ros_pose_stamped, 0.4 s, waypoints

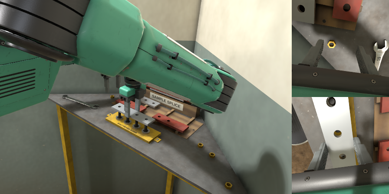R 523 3 928, -1 0 -100, 100 0 -1, 50. L 639 243 922, 0 0 -100, -100 0 0, 64. Base. Camera -83 -532 1403, 71 55 -45, 63 -78 4
right_pose: {position: {x: 0.5225, y: 0.0027, z: 0.9275}, orientation: {x: -0.708, y: -0.707, z: 0.002, w: 0.004}}
right_gripper: {position: 0.0496}
left_pose: {position: {x: 0.6395, y: 0.2429, z: 0.9222}, orientation: {x: 0.708, y: -0.706, z: 0.000, w: 0.002}}
left_gripper: {position: 0.0641}
base: {forward: 0.0000, left: 0.0000, turn_left: 0.000}

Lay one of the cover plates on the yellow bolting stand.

right_pose: {position: {x: 0.5215, y: 0.0032, z: 0.9131}, orientation: {x: -0.708, y: -0.707, z: 0.002, w: 0.004}}
right_gripper: {position: 0.0402}
left_pose: {position: {x: 0.6394, y: 0.2429, z: 0.9223}, orientation: {x: 0.708, y: -0.706, z: 0.000, w: 0.002}}
base: {forward: 0.0000, left: -0.0001, turn_left: 0.000}
